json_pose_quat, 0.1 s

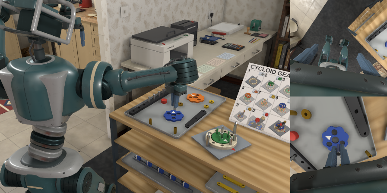R 348 -478 84, -1 0 -100, -70 -71 1, 11. L 351 27 372, 0 0 -100, 0 -100 0, 110. Base. Camera -868 -571 780, 86 17 -47, 19 -98 -1
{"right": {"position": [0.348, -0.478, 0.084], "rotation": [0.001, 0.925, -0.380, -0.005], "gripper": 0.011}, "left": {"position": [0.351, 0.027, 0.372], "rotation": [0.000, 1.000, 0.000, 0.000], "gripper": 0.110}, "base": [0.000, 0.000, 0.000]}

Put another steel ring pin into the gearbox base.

{"right": {"position": [0.323, -0.532, 0.088], "rotation": [0.001, 0.928, -0.373, -0.005], "gripper": 0.000}, "left": {"position": [0.351, 0.028, 0.372]}}
